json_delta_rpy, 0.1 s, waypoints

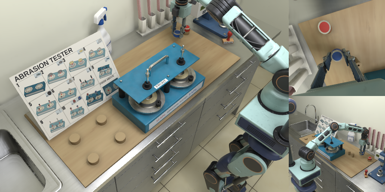R 668 -126 77, -1 0 -100, -100 0 1, 43. Base. Camera -91 887 1002, 46 -46 -76, -70 -72 1

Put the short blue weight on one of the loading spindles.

{"arm": {"position": {"x": -41.4, "y": 46.2, "z": 50.8}, "rotation": {"roll": -0.2, "pitch": 0.3, "yaw": -0.4}, "grip": 0.24}, "base": {"forward": 0.0, "left": -0.7, "turn_left": 0.0}}
